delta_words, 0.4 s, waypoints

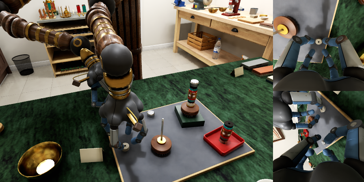R -71 404 537, 57 62 -54, 13 58 80, 15, tips 0 0 178, 35 0 132, 0 34 132, -34 0 132. L -55 456 407, 0 100 0, -31 0 -95, 45, tips 0 32 179, 32 0 179, 0 -33 179, -32 0 179. Base. Camera 527, -2 55 83, 100 3 0

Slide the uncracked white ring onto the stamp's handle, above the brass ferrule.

R right 0 close 1i500500500m500500500r500500500 L down 38 tipaway 0 close 16t500493499i492500498m500509498r508500498 B500500500
